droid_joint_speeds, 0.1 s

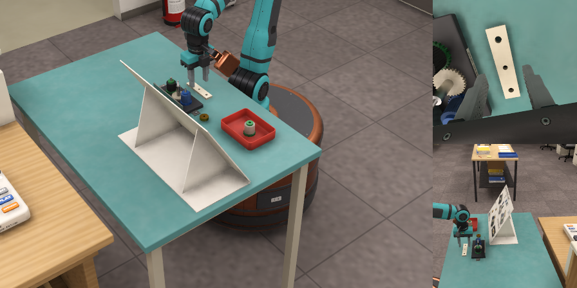R joints 7 -25 133 0 72 -72, 382 -39 845, 0 0 -100, -91 42 0, 46. Base. Camera 1884 824 2012, -68 -36 -64, -46 89 -1

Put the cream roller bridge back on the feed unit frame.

[0.00, 0.04, 0.09, 0.00, -0.13, 0.00, 0.64, 0.000, 0.000, 0.00]
